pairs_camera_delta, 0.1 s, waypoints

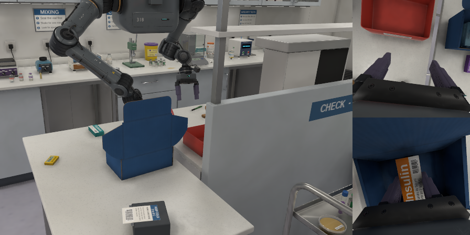R -159 119 1411, 15 99 7, -84 17 -52, 48. L 61 -103 1665, 9 100 0, -88 8 -47, 94. Base. Camera 725, 3 -93 -36

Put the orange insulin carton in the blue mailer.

R: position x=-1 y=+32 z=+13 rotation rx=+0.2 ry=-0.7 rz=-0.4 grip=-10 | L: position x=+0 y=+0 z=+0 | base forward=+0 left=+0 turn_left=+0.0
